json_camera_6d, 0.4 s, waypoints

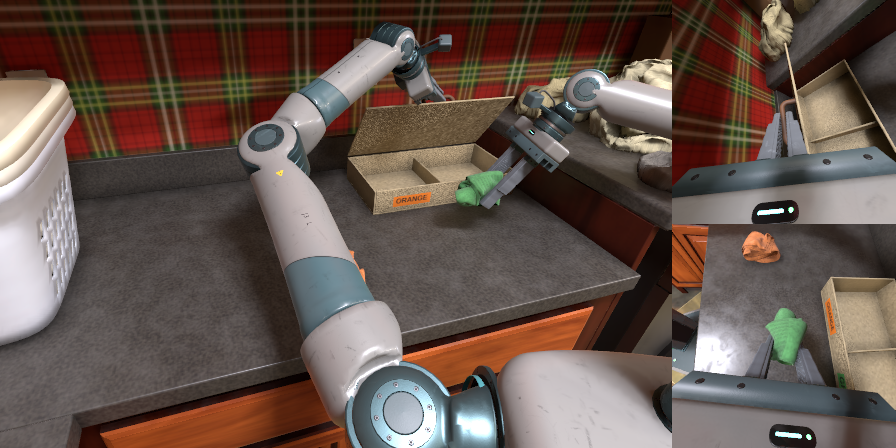R 310 -59 852, -56 70 44, -10 -58 80, 35. L 251 -312 993, 56 13 82, 20 94 -28, 9. Base. Camera 524, 2 -83 -55
{"right": {"position": [0.310, -0.059, 0.852], "rotation": [-0.821, -0.406, -0.401, -0.103, -0.585, 0.804], "gripper": 0.035}, "left": {"position": [0.251, -0.312, 0.993], "rotation": [0.807, -0.323, -0.495, 0.202, 0.938, -0.283], "gripper": 0.009}, "base": [0.000, 0.000, 0.000]}

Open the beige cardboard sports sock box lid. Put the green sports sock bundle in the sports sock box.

{"right": {"position": [0.334, -0.091, 0.896], "rotation": [-0.741, -0.661, -0.118, 0.371, -0.549, 0.749], "gripper": 0.035}, "left": {"position": [0.249, -0.316, 0.994], "rotation": [0.809, -0.318, -0.494, 0.207, 0.941, -0.268], "gripper": 0.000}, "base": [0.000, 0.001, -0.001]}
